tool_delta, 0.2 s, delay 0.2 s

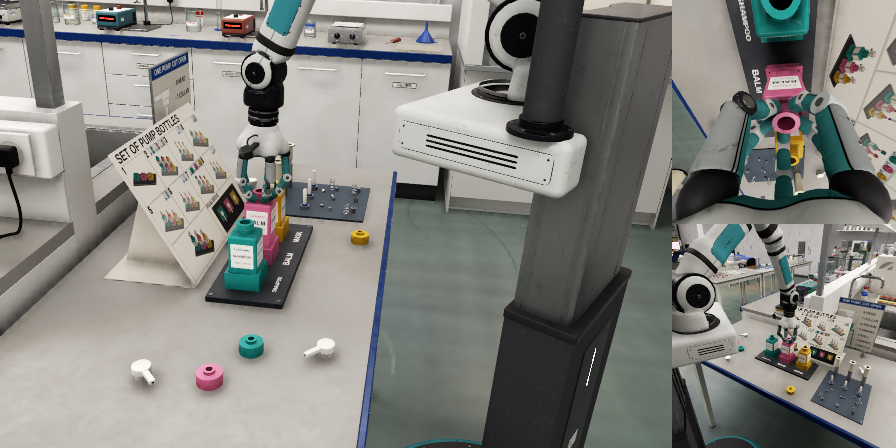R -135 482 1187, -3 100 -1, -42 0 91, 25, tips 0 -19 145, 20 -7 146, 13 18 146, -12 16 146, -17 -5 145. Base. Camera 633, 2 42 91, 100 -4 0

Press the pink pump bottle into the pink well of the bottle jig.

R503500502499497500485t500527481i463519466m475466466r528471467l535506473 B500500500
